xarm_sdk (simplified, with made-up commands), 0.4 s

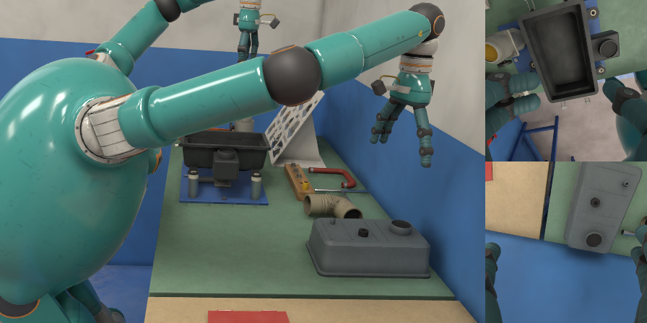R 589 -362 302, 0 0 -100, 0 100 0, 126, tips 0 -75 146, 12 74 147, -12 74 147. L 461 190 375, -1 1 -100, -53 -84 0, 59, tips 0 45 144, 12 -30 132, -12 -31 133. Base. Camera -44 -1145 572, 34 88 -32, 94 -34 7
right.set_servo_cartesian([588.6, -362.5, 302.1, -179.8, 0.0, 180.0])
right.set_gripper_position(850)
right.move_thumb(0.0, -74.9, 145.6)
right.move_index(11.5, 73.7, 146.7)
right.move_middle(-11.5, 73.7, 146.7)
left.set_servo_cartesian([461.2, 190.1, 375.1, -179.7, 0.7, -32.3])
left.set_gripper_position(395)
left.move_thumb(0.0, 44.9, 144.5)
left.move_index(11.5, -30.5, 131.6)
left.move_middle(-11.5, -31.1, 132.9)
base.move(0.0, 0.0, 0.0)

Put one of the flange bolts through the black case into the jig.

right.set_servo_cartesian([588.8, -362.5, 301.9, -179.9, 0.0, 179.9])
right.move_index(11.5, 73.6, 146.8)
right.move_middle(-11.5, 73.6, 146.8)
left.set_servo_cartesian([563.3, 220.9, 375.9, -179.8, 0.5, -55.0])
left.set_gripper_position(228)
left.move_thumb(0.0, 28.4, 129.7)
left.move_index(11.5, -21.0, 130.9)
left.move_middle(-11.5, -21.7, 130.8)
base.move(0.2, 0.1, 0.0)
